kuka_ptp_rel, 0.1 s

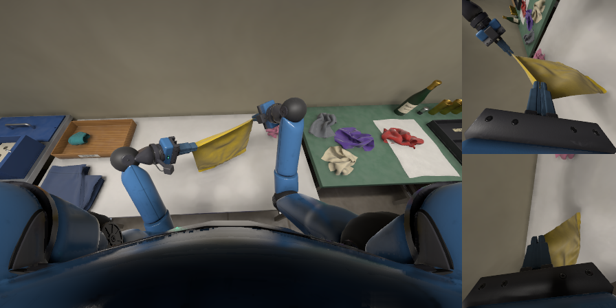R joints -4 19 126 19 -105 -106, 573 -110 355, 57 35 -74, -63 -39 -67, 2. L joints 23 -5 141 63 -103 47, 423 149 351, 49 -73 -47, -27 39 -88, 2. Torso joints 752. Base. Head 0 60. Camera 97 0 861, 50 0 -87, 0 -100 0

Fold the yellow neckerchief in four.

R: GRIP(3.4)
L: GRIP(0.3)
